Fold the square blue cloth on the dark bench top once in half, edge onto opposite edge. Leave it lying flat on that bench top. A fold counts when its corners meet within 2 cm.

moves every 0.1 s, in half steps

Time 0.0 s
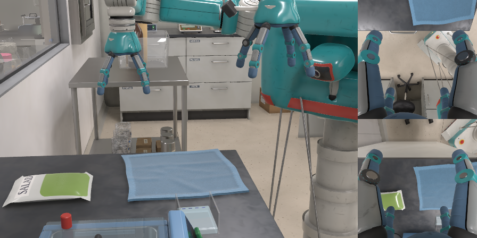C517 R467556501500600500576500435126t500427623i572500623m500572623r428500623e475515572 L544538451500600500424500565126t500573623i573500623m500427623r427500623e612494425

R502498502t500501500i499500500m500499500r501500500 L502498502t500499500i499500500m500501500r501500500
R502500500500494500500t500509500i491500500m500491500r509500500 L498500510500502504500t500491500i491500500m500509500r509500500
R500504496500486500500t500512500i488500500m500488500r512500500 L491504520500504508500t500488500i488500500m500512500r512500500
R500512490498478500500t500511500i489500500m500489500r511500500 L485510535500506510500t500489500i489500500m500511500r511500500
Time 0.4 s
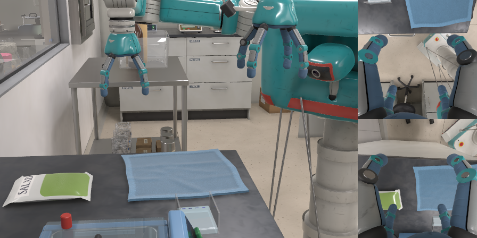C517 R467557500500600500580500440112t500437624i562500624m500562624r438500624e475515572 L543539453497600500425497566113t500563623i563500624m500437624r437500624e612494425

R500520488498470500500t500508499i490500499m500490499r510500499 L478518551500506514500t500492500i489500500m500511500r511500500
R500528486498468498500t500506500i490500500m500490500r510500500 L474528563499506516500t500494500i489500500m500511500r511500500
R500534486498468498500t500505500i489500500m500489500r511500500 L471538575501508516500t500495500i489500500m500511500r511500500
R498536486498468500500t500505500i488500500m500488500r512500500 L471546579501508516500t500495500i489500500m500511500r511500500
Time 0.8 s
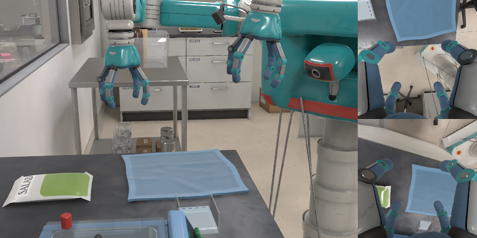C517 R467564496501600498592498461092t500445623i551500623m500551623r449500623e475518569 L536547468485599501430489570092t500555624i551500623m500449623r449500623e607497428

R500538488498468500500t500507500i489500500m500489500r511500500 L471550579499508516500t500494500i489500500m500511500r511500500
R502538490498468500500t500508500i489500500m500489500r511500500 L473554575499508516500t500492500i489500500m500511500r511500500
R500540490498468500500t500508500i488500500m500488500r512500500 L473560571501506518500t500491500i490500500m500510500r510500500
R500540492498468498500t500508500i495500500m500495500r505500500 L474566565501506518500t500491500i495500500m500505500r505500500
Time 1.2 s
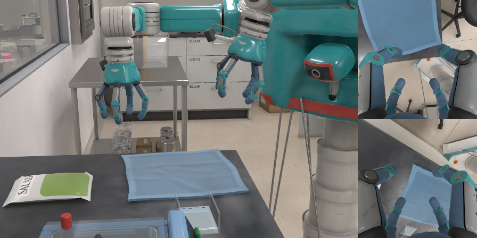C517 R467574494502600498599497485070t500454623i538500624m500538624r462500624e475523567 L530560484473596502435480574071t500546624i539500624m500461624r461500624e599503434

R502540494498468498500t500509500i495500500m500495500r505500500 L474570561501508516500t500492500i496500500m500504500r504500500
R502538496498468500500t500505500 L472572551499508516500t500499499i497500499m500503499r503500499
R502536496498468500500t500508498i484500496m500484496r516500496 L471572541499508516500t500491498i483500496m500517496r517500496
R502532498498472500500t500504500i498500500m500498500r502500500 L473566529500506514500t500495500i499500500m500501500r501500500
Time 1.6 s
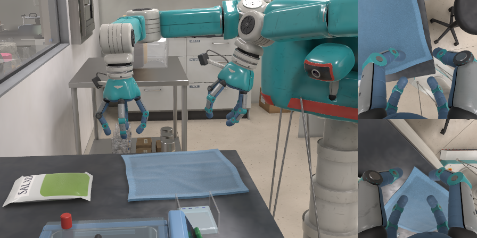C517 R467583493504600497600496509053t500463622i529500622m500529622r471500622e475527566 L523576495462593504443473577054t500538622i530500622m500470622r470500622e593512439

R502528500498478500500t500503500i499500500m500499500r501500500 L477556519500504512500t500490498i489500497m500511497r511500497
R502518500498486500500t500502501i506500501m500506501r494500501 L484542511500504508500t500500501i507500501m500493501r493500501
R502512500 L488528506i506500501m500494501r494500501
R502506500 L492514502
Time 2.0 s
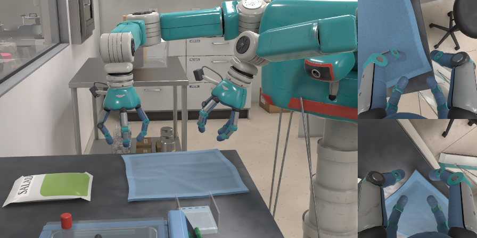C517 R467587492504600497598497518054t500466623i533500623m500533623r467500623e475530566 L520585497458591505446471579056t500535623i533500623m500467623r467500623e591519442

hold
L502498500
hold
hold
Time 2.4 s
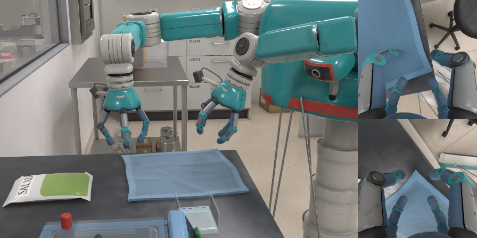C517 R467587492504600497598497517054t500466623i534500623m500534623r466500623e475530566 L520585497458591505446471579058t500536623i535500623m500465623r465500623e591520442

hold
hold
R502494502 L502494502
hold
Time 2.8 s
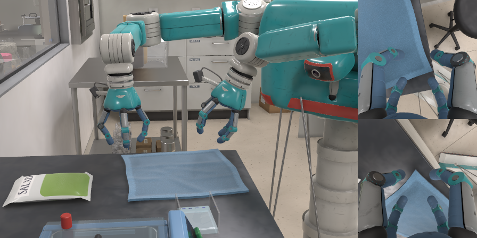C517 R467587492504600497598497517054t500466623i534500623m500534623r466500623e475530566 L520585497458591505446471579058t500536623i535500623m500465623r465500623e591520442

R502494502
hold
hold
R502502500 L498502502
